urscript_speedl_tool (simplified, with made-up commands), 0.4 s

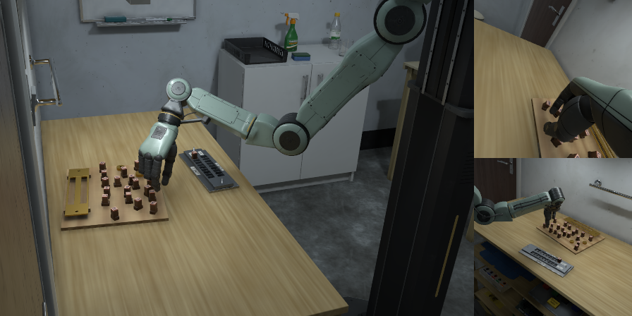R -183 701 1277, -2 100 -5, -42 -6 -91, 10, tips 19 35 149, 21 77 150, 8 53 89, -13 48 79. Base. Camera 774, 2 43 90, 100 -4 0

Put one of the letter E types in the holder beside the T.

speedl(in_tool([0.022, 0.123, 0.036, 0.02, 0.01, -0.28]), a=5)
rq_move(233)
set_thumb([0.000, 0.000, 0.000])
set_index([0.000, 0.000, 0.000])
set_middle([0.000, 0.000, 0.000])
set_ring([0.000, 0.000, 0.000])
set_base([0.000, 0.000, 0.000])
